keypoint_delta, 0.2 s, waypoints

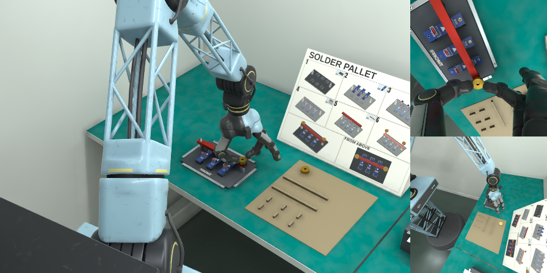R 47 968 1154, 4 100 2, 94 -5 33, 18, tips 0 -23 159, 30 95 176, 0 18 160, -30 94 176. Camera 1022, -4 61 79, 100 6 0

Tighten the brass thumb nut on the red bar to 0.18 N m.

R499500503515500509489501478t500512493i500500500m500481489r500500500
